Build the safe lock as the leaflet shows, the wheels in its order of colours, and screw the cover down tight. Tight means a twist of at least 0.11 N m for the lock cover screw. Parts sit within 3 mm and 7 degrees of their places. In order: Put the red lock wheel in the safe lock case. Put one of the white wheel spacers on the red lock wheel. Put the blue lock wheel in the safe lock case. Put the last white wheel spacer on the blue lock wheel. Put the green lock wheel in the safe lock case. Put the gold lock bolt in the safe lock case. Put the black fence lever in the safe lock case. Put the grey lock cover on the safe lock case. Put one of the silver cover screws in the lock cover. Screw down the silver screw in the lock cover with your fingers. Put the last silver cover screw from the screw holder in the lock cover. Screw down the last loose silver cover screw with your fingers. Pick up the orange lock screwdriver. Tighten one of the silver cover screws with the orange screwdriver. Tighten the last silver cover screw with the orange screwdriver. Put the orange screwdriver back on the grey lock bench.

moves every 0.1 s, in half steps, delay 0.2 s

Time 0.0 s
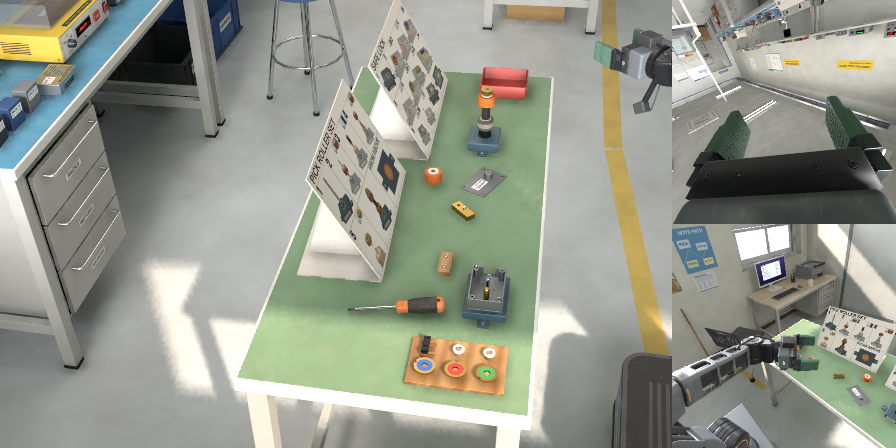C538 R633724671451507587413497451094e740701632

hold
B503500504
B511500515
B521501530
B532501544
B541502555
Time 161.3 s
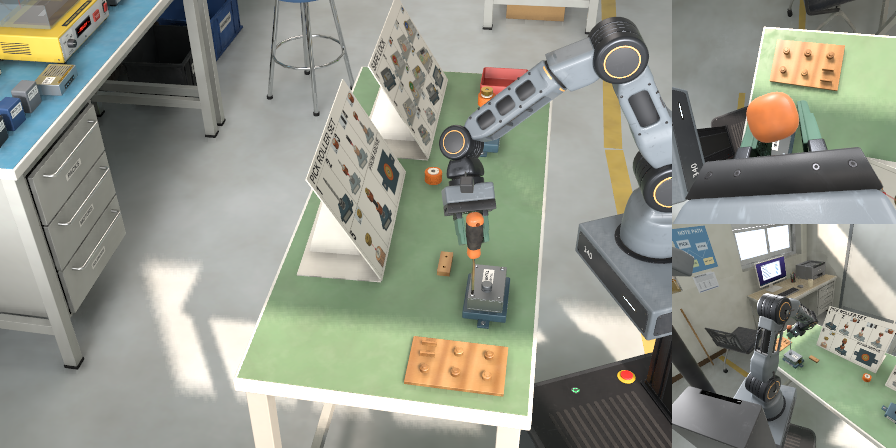C538 R552788593503573431400499494033e619703623

R500508500501536499500
R500508500503536500500
R500508497504536498500
R500508497503536497500
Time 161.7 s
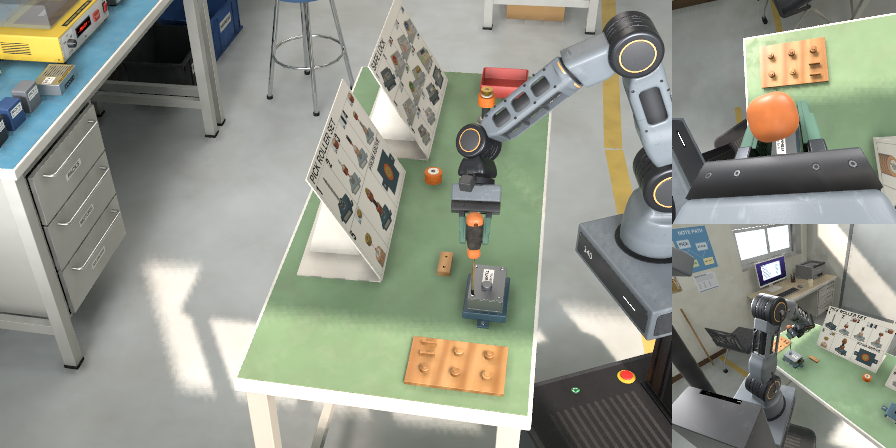C538 R552788593484572433403499523033e628700623

R500508500501536499500
R500508500501536499500
R500508500501532499500
R500508500503522497500
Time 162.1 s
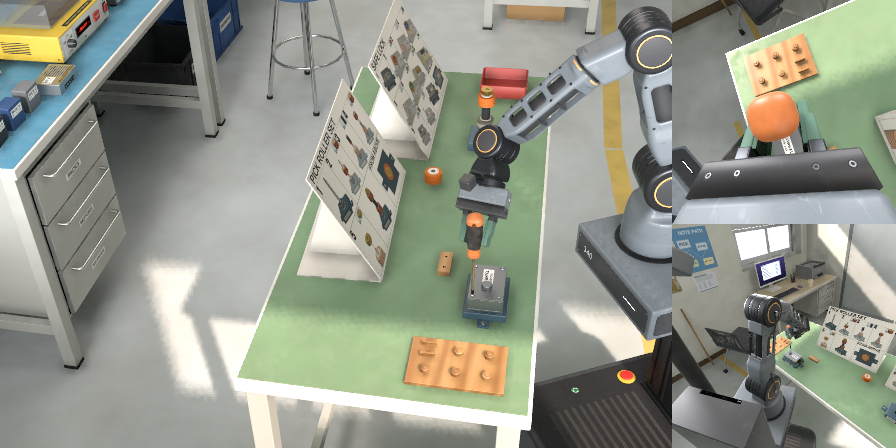C538 R552788593470573438410499543033e633698622

hold
hold
hold
R499508499501514499500
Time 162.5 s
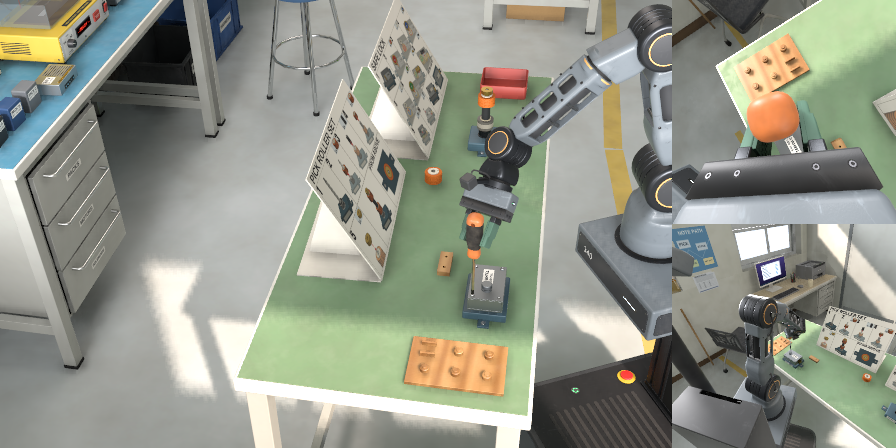C538 R552788593461573444417499556033e636697622

R499508499501526499500
R499508499501532499500
R500508500501532499500
R500508500501532499500
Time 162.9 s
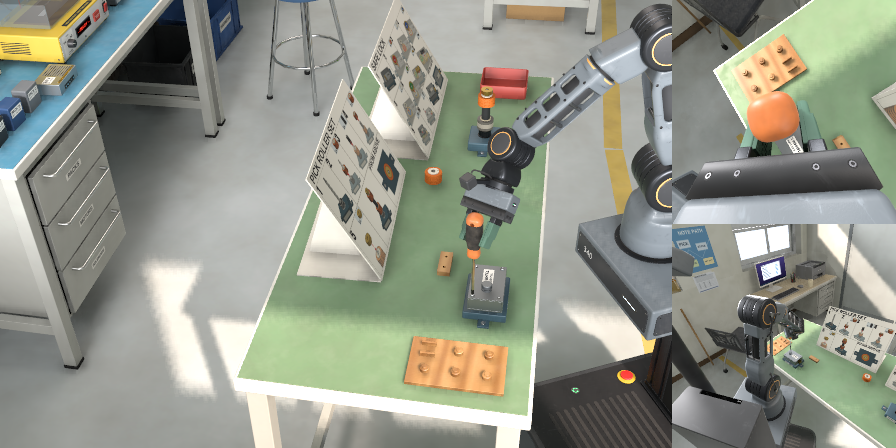C538 R552788593457573447422499562033e638697621

R500508500501530499500
hold
R500508500500508497500
hold
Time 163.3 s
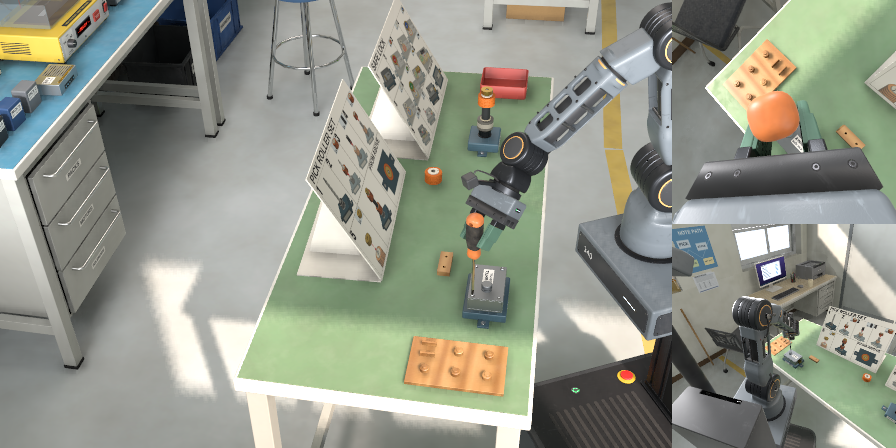C538 R552788593447573457436498577033e642696621

hold
R499496499500496497500
R500484500500490497500
R500466503500490500500
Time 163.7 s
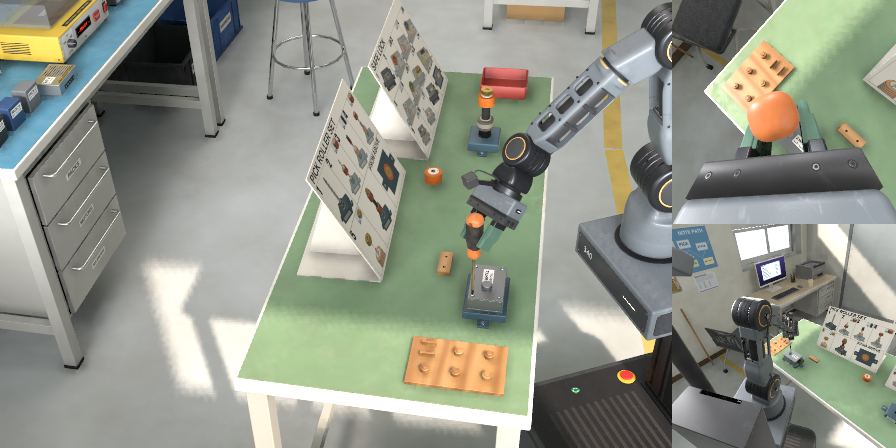C538 R552788593446573458437499578033e643696621

R506458508499490501500
R515470516500474500500
R524486525500454500500
R531496531500442500500
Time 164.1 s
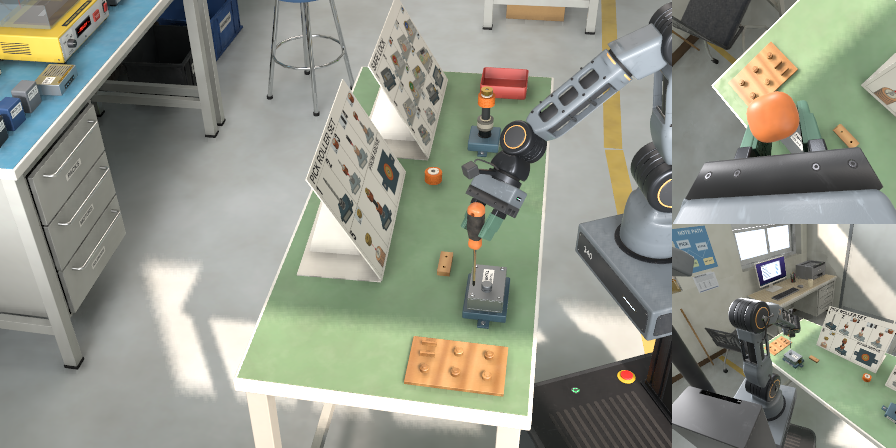C538 R553781594451573453430499572033e646696621

R532500533499438499500
R532502533499440499500
R533500536499440501500
R534500537499438501500
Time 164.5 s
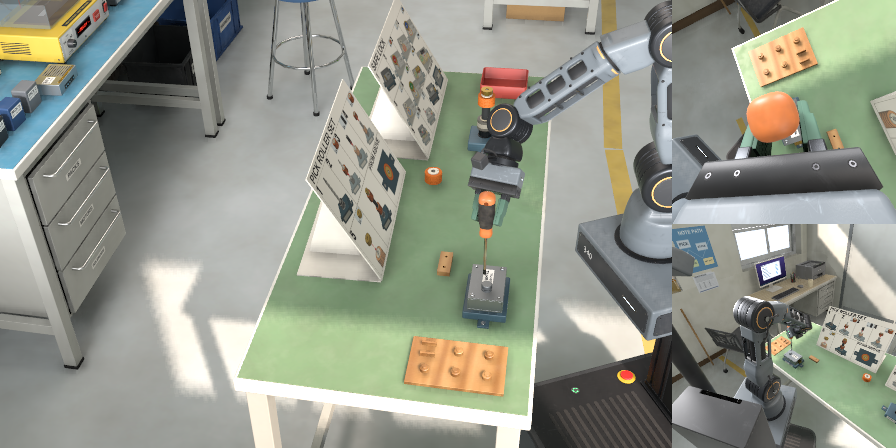C538 R560780601474574437407499538033e643696623

R534502534499440499500
R531504531499440499500
R528506529500444500500
R521514522500462500500
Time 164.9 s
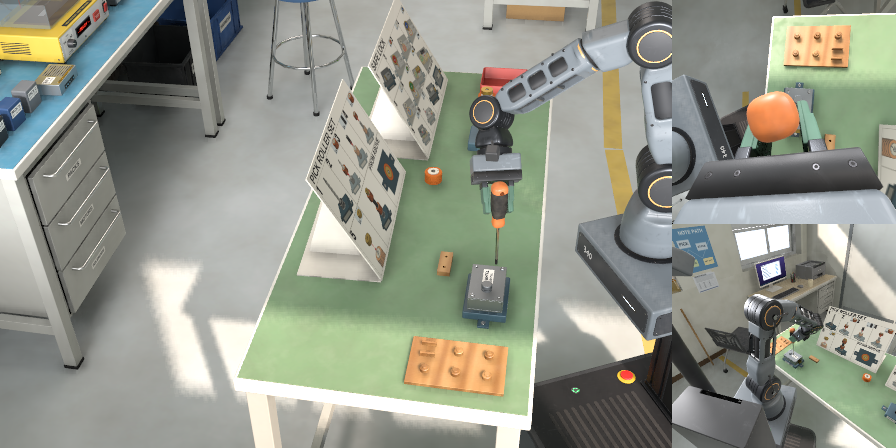C538 R567780608503573432400499495033e635697626

R510522512500482500500
R504516504
R501506501500498500500
hold
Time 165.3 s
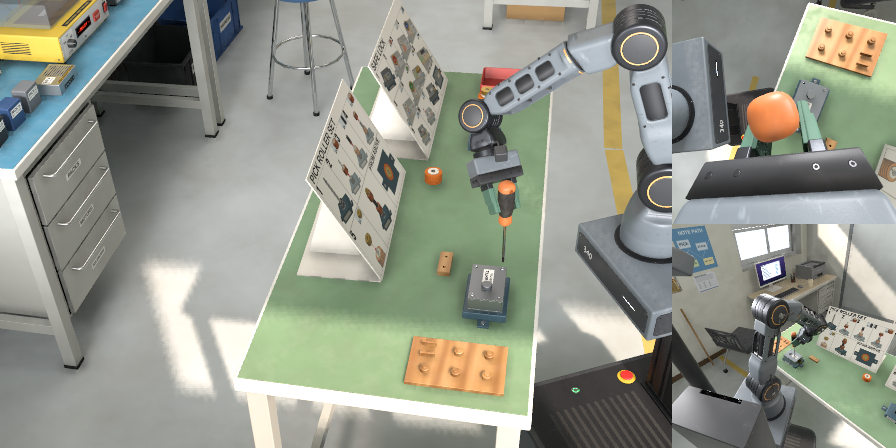C538 R571784612519573435404499472033e629699627

hold
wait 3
R499510499499500501500
R499520499
R500520500
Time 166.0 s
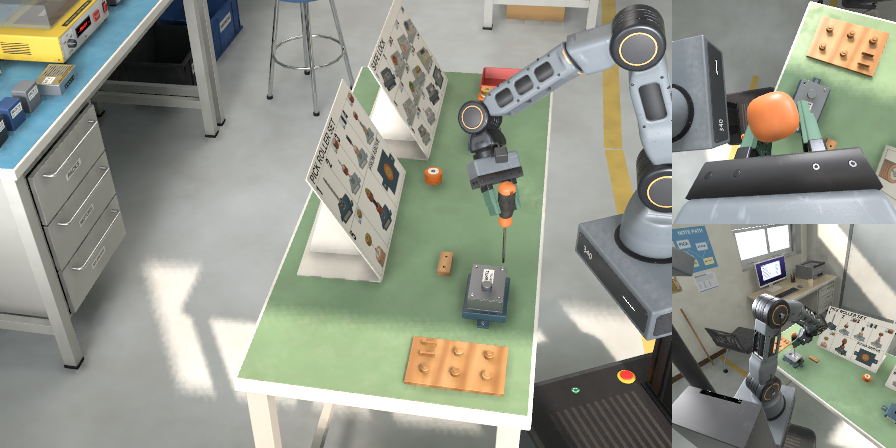C538 R571784612519573435404499471033e628700628

R500514500500502500500
R500510500500506500500
R500506500500512500500
R500508500500520500500
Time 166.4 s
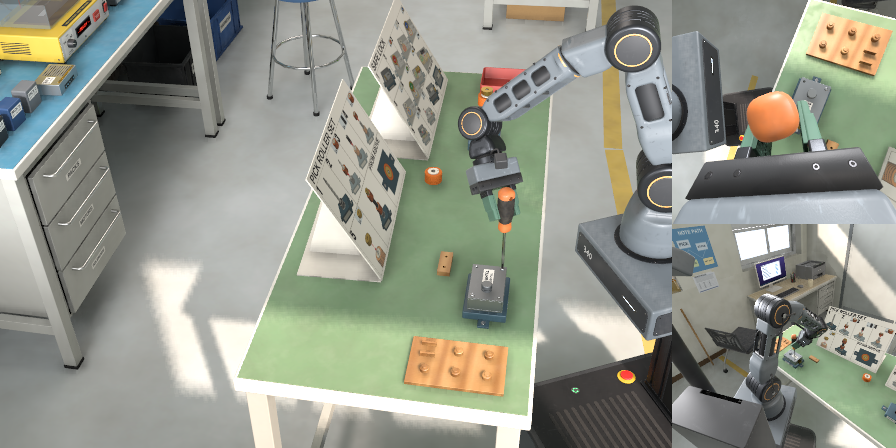C538 R571788612518573434404498472033e627700628

R499508499501528501500
R499508499501532501500
R499508499503534500500
R499508499503534500500
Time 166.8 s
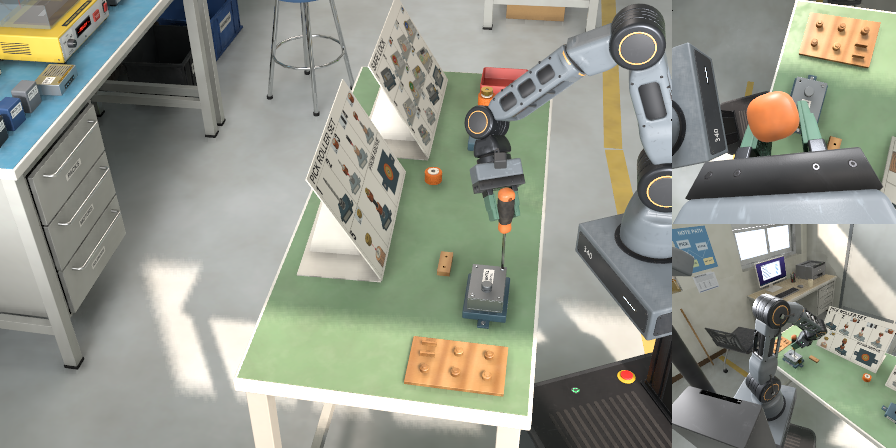C538 R571788612509573432401498485033e629699628

R500508500503534500500
R500508500501534499500
R500508500501534499500
R499508499501534499500
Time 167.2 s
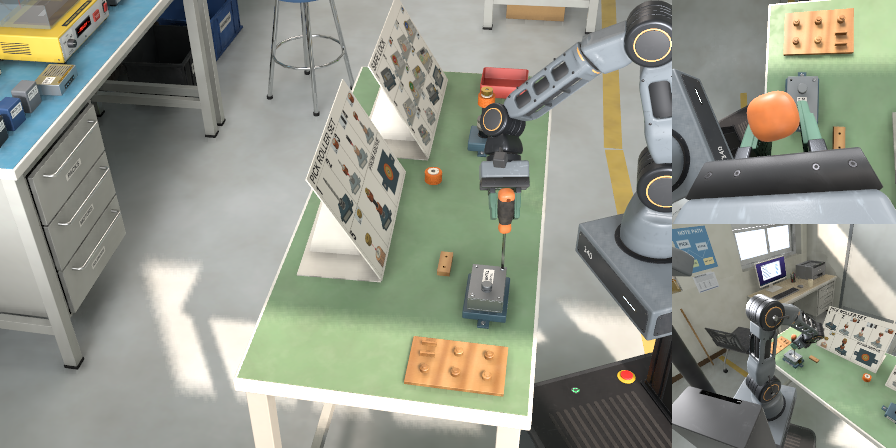C538 R571788612493573432400498509033e636697627

R499508499503534500500
R500508497501534499500
R501508499501534499500
R500508500501534499500
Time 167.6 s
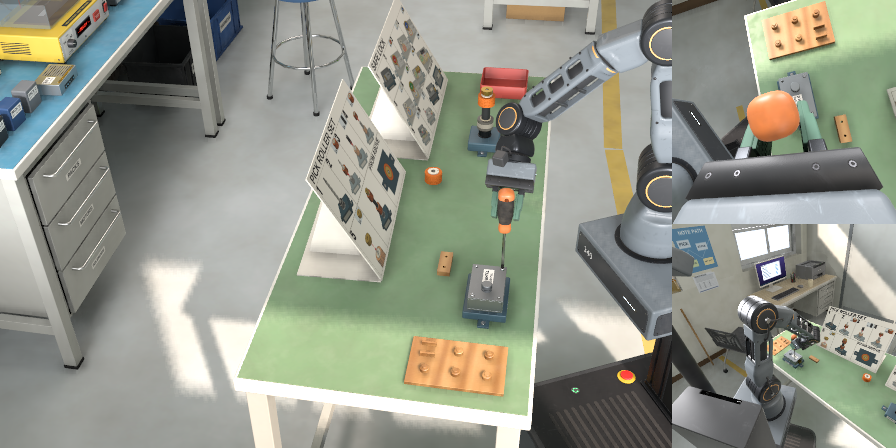C538 R570788612477573435405498532033e642696625

R500508500503530497500
R500508500503520497500
hold
hold
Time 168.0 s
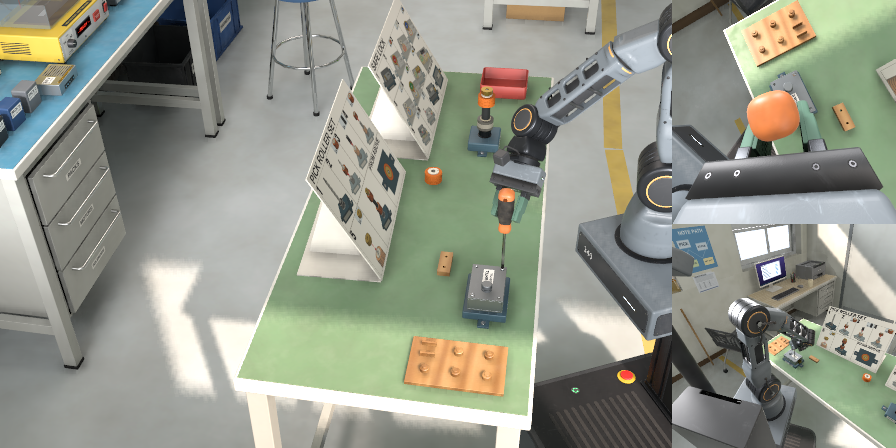C538 R570788612462573443415498553033e650696623

R500492500501496499500
R501480501503488497500
R510478512515482495500
R522494526529480492500
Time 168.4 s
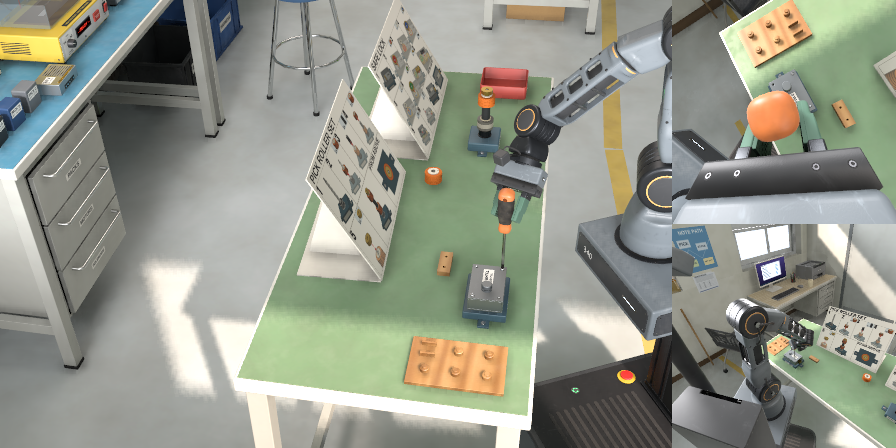C538 R571788612463573443415498553033e650696623

R530518536543476488500
R534538543552474485500
R536544547556472484500
R530540547556472484500
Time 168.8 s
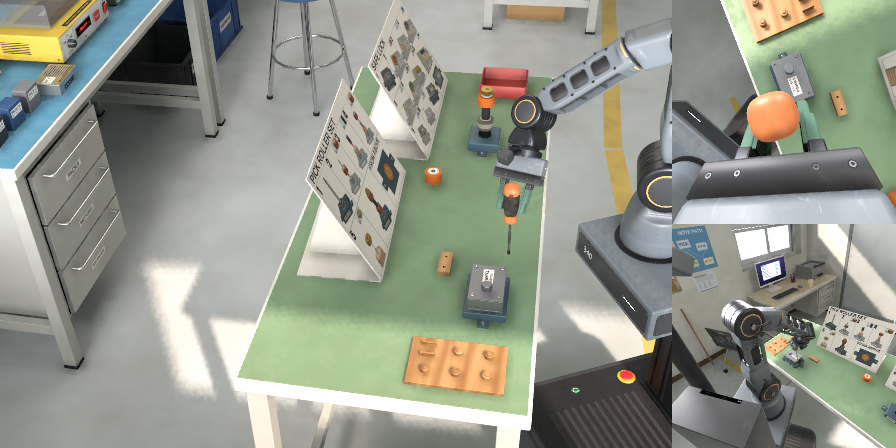C538 R575787616475585454408495539033e654696622

R519534545556470486500
R509526541555468494500
R494516538552464502500
R479506535550462511500
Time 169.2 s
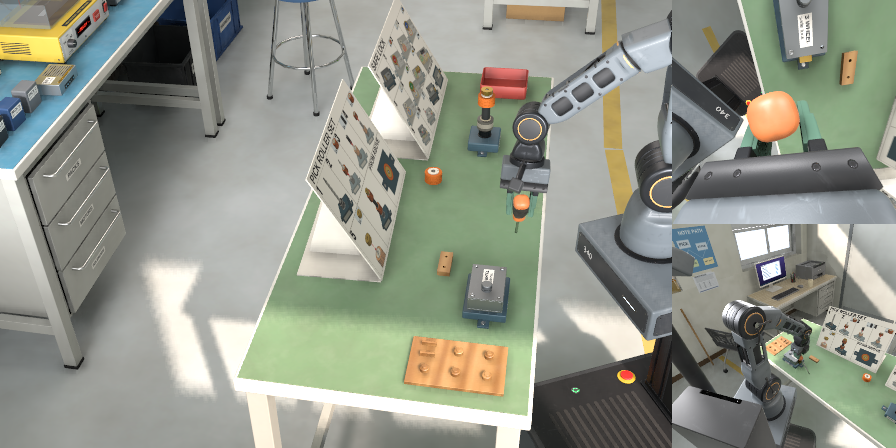C538 R581795626492599488402494517033e652696622

R464498530547460514500
R456492522546458515500
R447488511545456517500
R438486500540452518500
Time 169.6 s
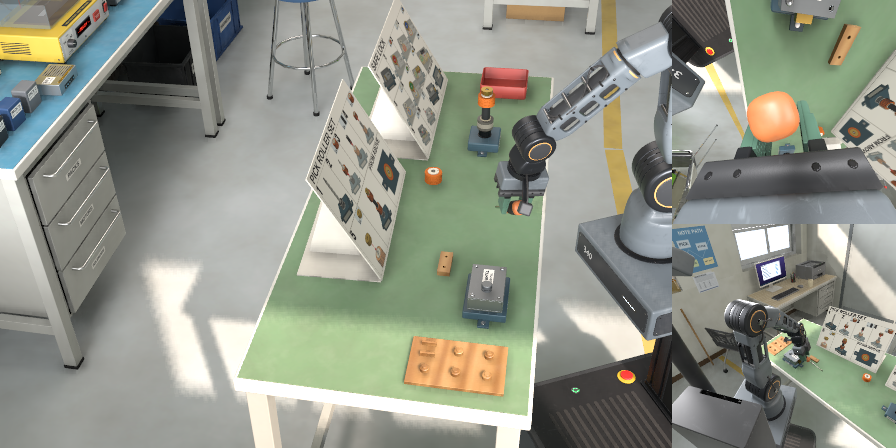C538 R577797633486596522402488487033e650696622

R429486483532448519500
R424488470528444517500
R421492459525444517500
R420498451522444518500
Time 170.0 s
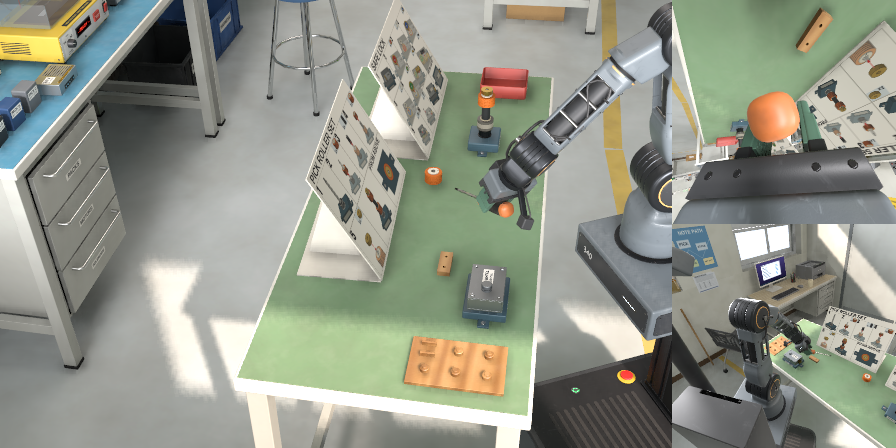C538 R562794633460582540417486446033e643696621

R421510441518444513500
R422522431514444508500
R426534427511448502500
R430544425510450501500
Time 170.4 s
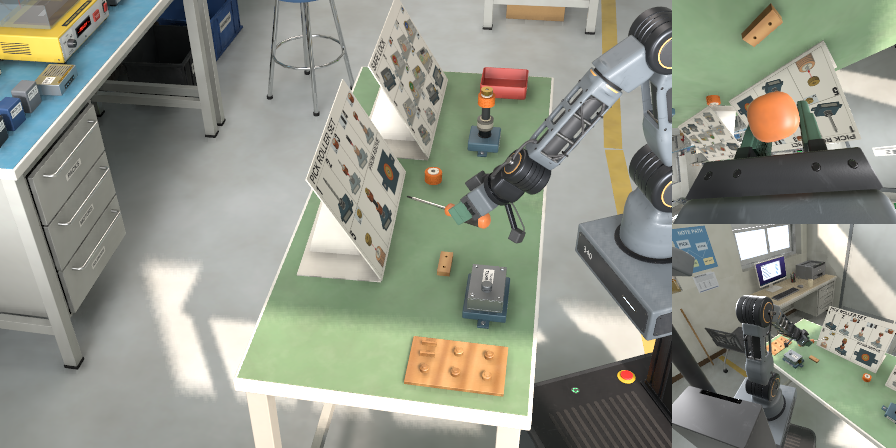C538 R547794624439572533443489419033e636697618

R435554429508456500500
R441562432506460497500
R449570440506464497500
R458576451506468497500
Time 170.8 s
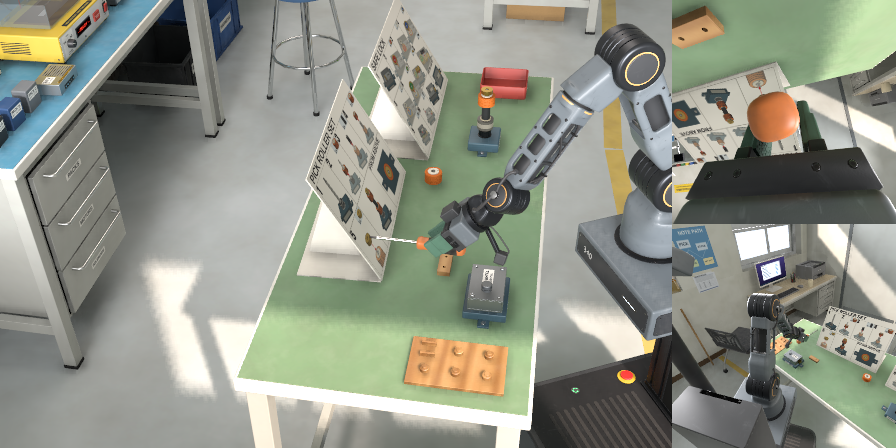C538 R532803609430570515475496403033e620703614

R472578466503480497500
R484576479
R494562489
R498544496
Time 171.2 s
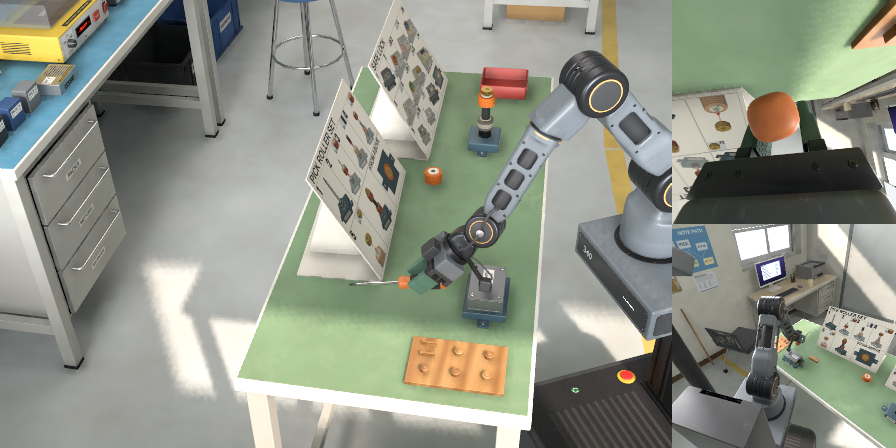C538 R522820598430571502496500400033e602716608

R501522501
hold
hold
hold
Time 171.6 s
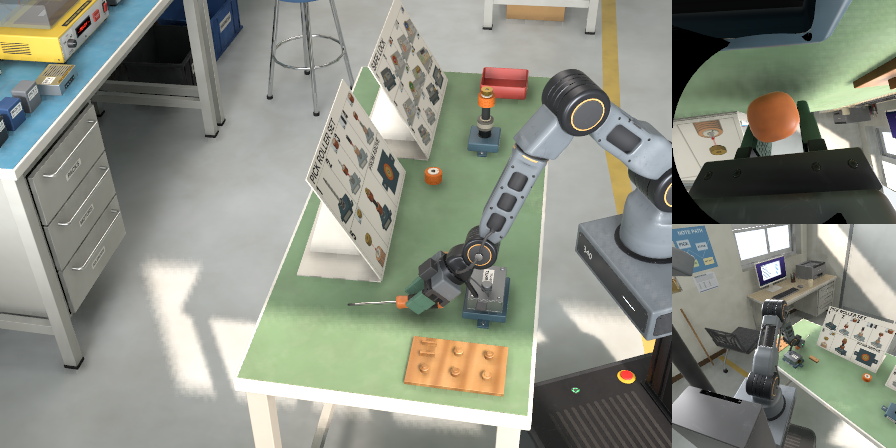C538 R522828597430571502496500400033e598720607

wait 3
R500506500
R500514500
R500516500
R500514500500498500514
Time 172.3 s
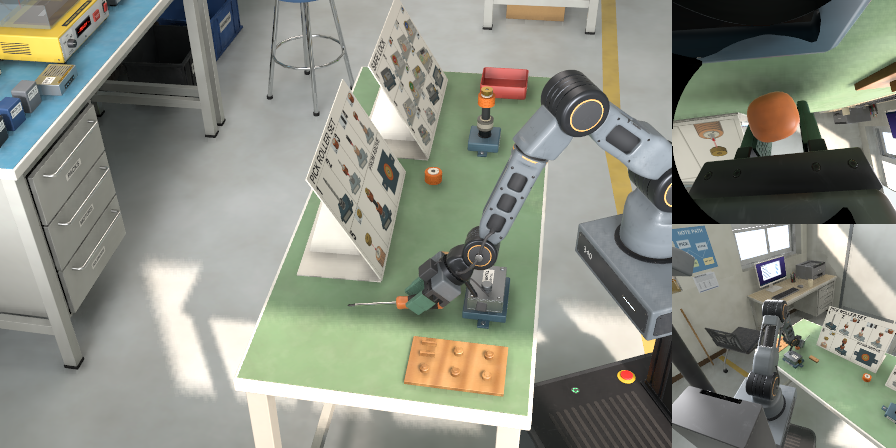C538 R522829597430571502496500400033e598720607

R500508500500498500513
hold
hold
R500502500
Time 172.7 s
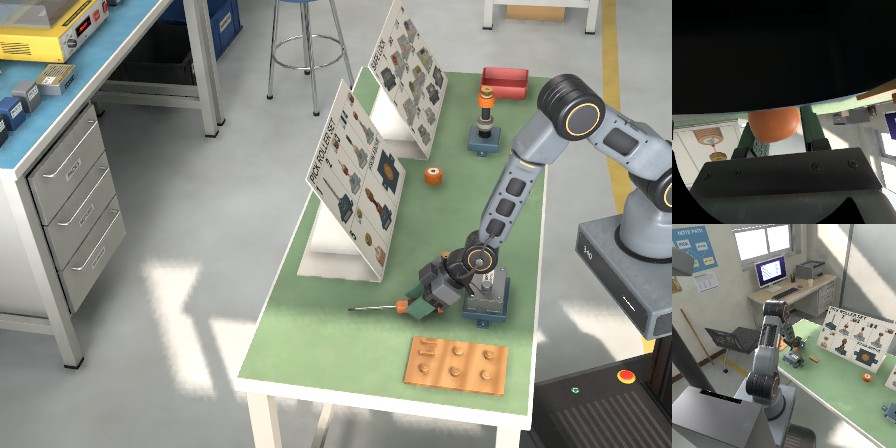C538 R522831597430571502497500400046e596722606

hold
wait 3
R500486500
R500468500500500500505
R506450500500500497500
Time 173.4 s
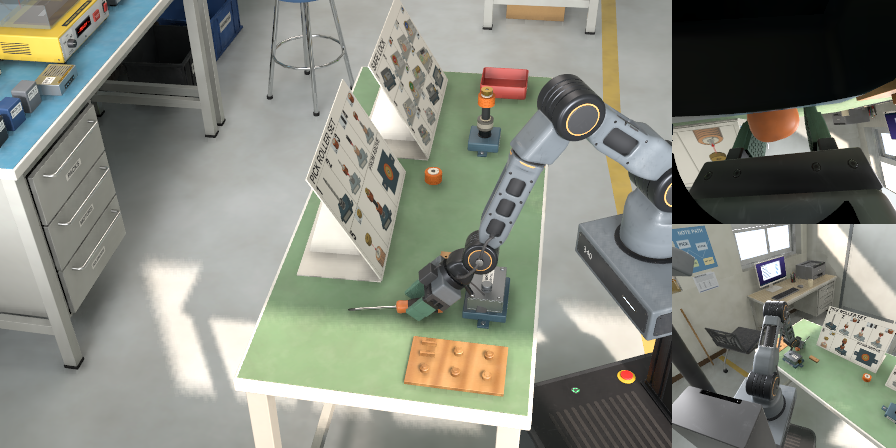C538 R522831597430571502497500400046e596722606

R511446500500500494519
R516448501501500490500
R517454502501500487500
R518460501499500486500
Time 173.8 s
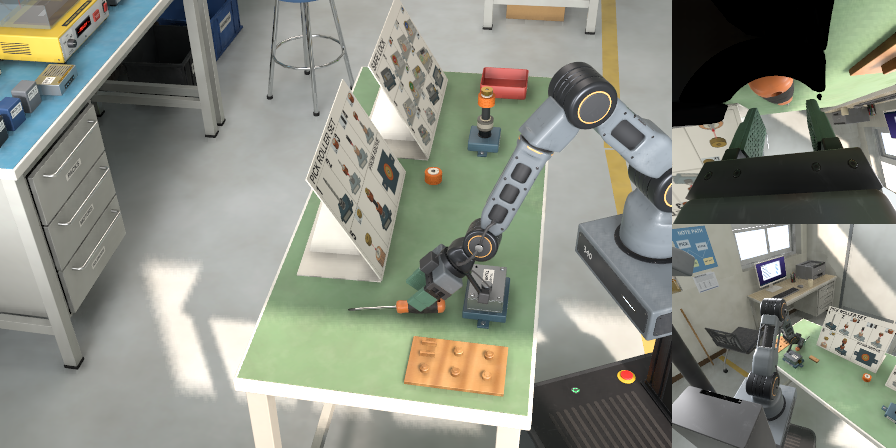C538 R523822597431573502497500400056e602716608

R518462501500502489511
R517464499500500489500
R517466499500500489500
R516466501501500490500
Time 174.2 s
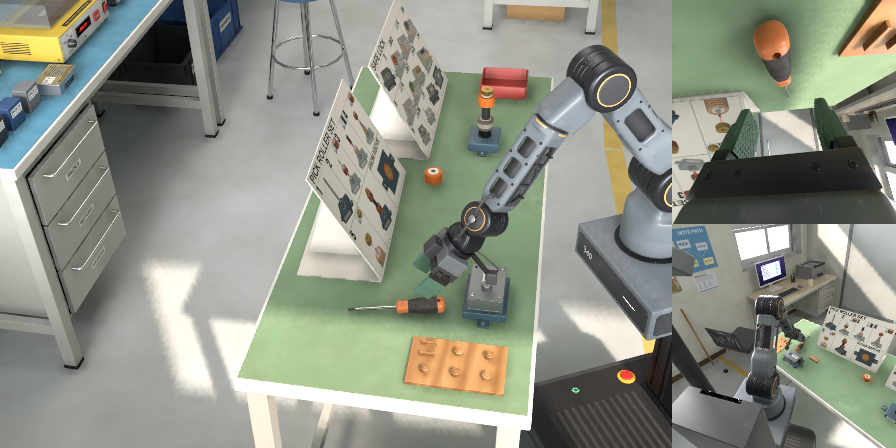C538 R527813597438578502497500400073e610709610

R516470501501500490504
R513474498500500492500
R510482498498500493500
hold
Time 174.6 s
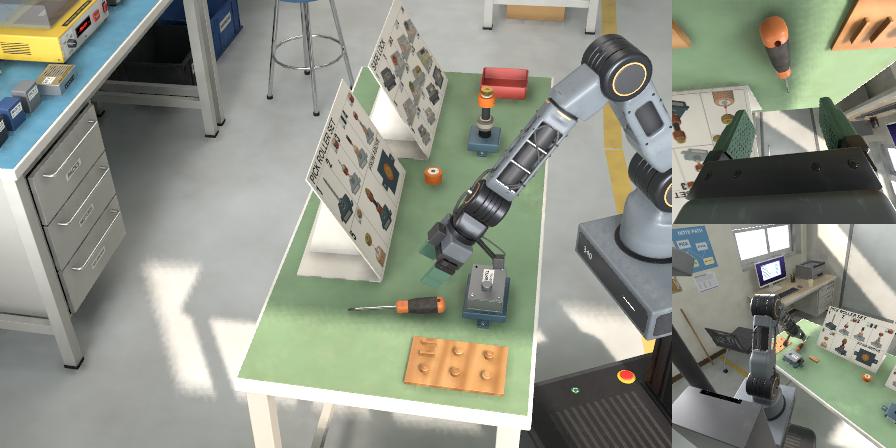C538 R530806597444583502497500400080e616705612

hold
hold
hold
hold
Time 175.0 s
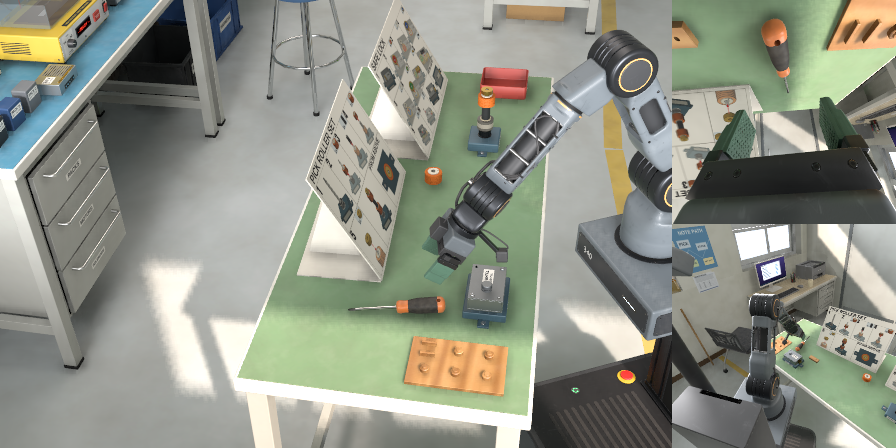C538 R532803597446584501497500400080e618704612

hold
hold
hold
hold
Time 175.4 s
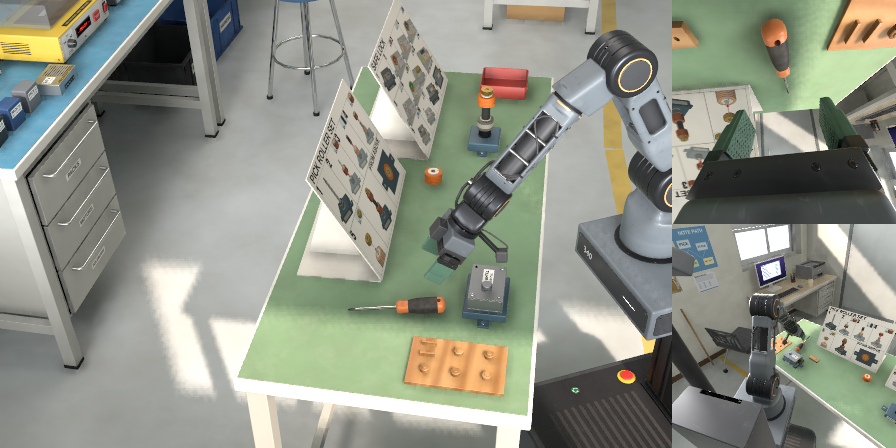C538 R532803597446584501497500400080e618704612

hold
hold
hold
hold
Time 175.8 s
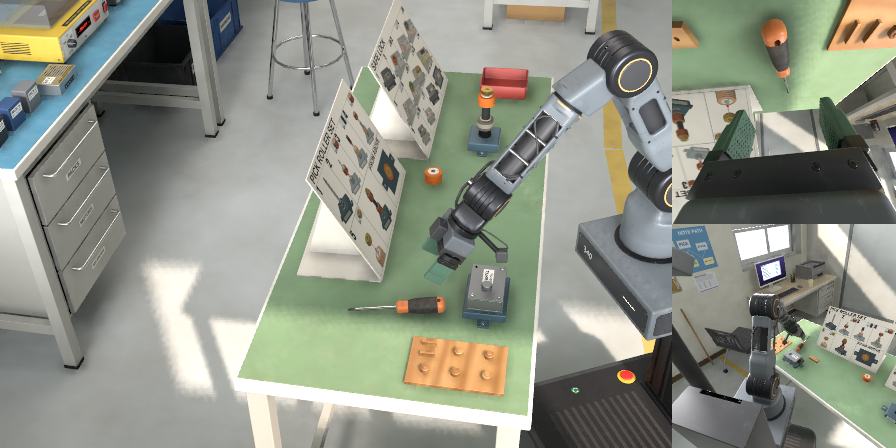C538 R532803597446584501497500400080e618704612

done
